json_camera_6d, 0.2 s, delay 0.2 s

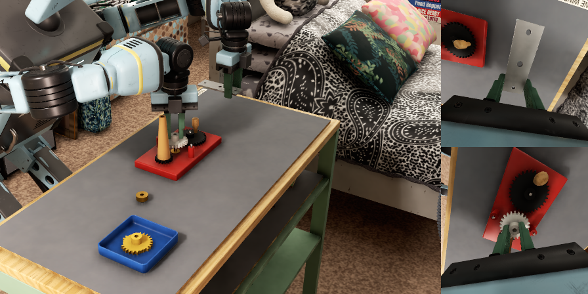R -114 -34 1462, -2 86 50, 99 -5 13, 19. L 33 -154 1593, -3 86 51, 50 -43 75, 39. Base. Camera 1592, 2 -86 -50
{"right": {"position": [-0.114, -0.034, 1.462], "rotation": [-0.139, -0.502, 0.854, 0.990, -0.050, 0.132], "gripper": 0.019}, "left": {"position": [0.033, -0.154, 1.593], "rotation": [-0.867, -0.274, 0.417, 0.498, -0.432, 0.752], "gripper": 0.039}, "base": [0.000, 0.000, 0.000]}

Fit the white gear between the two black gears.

{"right": {"position": [-0.114, -0.026, 1.467], "rotation": [-0.139, -0.502, 0.854, 0.990, -0.050, 0.132], "gripper": 0.001}, "left": {"position": [0.033, -0.154, 1.593], "rotation": [-0.866, -0.274, 0.418, 0.499, -0.430, 0.752], "gripper": 0.029}, "base": [0.000, 0.000, 0.000]}
